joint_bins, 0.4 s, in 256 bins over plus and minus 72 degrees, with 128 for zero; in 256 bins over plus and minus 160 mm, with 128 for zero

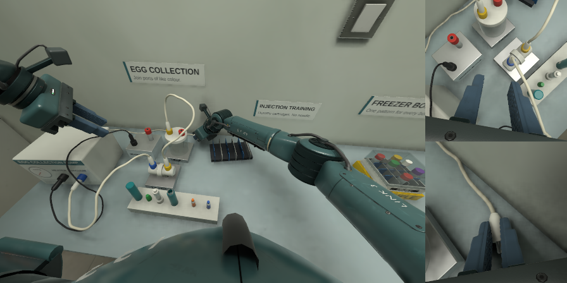R joints 71 -5 -86 43 -100 40 -10, 622 145 16, 36 55 -76, 83 -56 -1, 12. L joints 98 94 -74 128 -74 79 -20, 367 319 253, 40 -31 -86, -81 -57 -16, 31. Torso joints 350. Base. Camera 110 10 482, 72 9 -69, 12 -99 0

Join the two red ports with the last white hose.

136 137 124 148 119 132 142 0 128 128 128 128 128 128 128 71 128 128 128 128
